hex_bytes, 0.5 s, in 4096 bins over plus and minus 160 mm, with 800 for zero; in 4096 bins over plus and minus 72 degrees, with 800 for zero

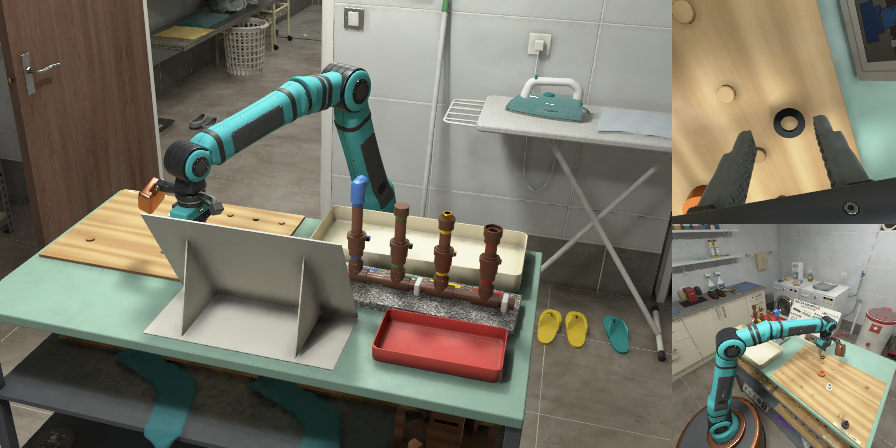R -322 889 1597, 0 100 0, -41 0 -91, 49. Base. Camera 1811, 1 46 89, 100 -2 0

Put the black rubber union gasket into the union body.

7DE8048667FB8008368E6800800800
